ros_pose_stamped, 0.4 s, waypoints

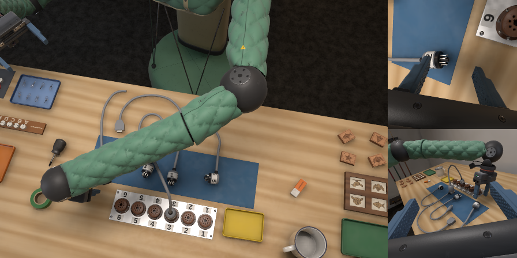R 692 -206 1083, 34 94 -7, 94 -34 0, 110. L 901 64 854, -33 3 -94, 92 22 -31, 65. Camera 1019 431 1863, -35 -15 -93, -38 92 0
right_pose: {position: {x: 0.6923, y: -0.2060, z: 1.0826}, orientation: {x: -0.599, y: -0.420, z: -0.559, w: 0.390}}
right_gripper: {position: 0.1100}
left_pose: {position: {x: 0.9009, y: 0.0637, z: 0.8544}, orientation: {x: -0.619, y: -0.768, z: 0.091, w: 0.141}}
left_gripper: {position: 0.0649}

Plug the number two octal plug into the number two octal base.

right_pose: {position: {x: 0.6922, y: -0.2059, z: 1.0825}, orientation: {x: -0.599, y: -0.421, z: -0.559, w: 0.390}}
left_pose: {position: {x: 0.8807, y: 0.0614, z: 0.8770}, orientation: {x: -0.757, y: -0.642, z: 0.002, w: 0.121}}
left_gripper: {position: 0.0479}
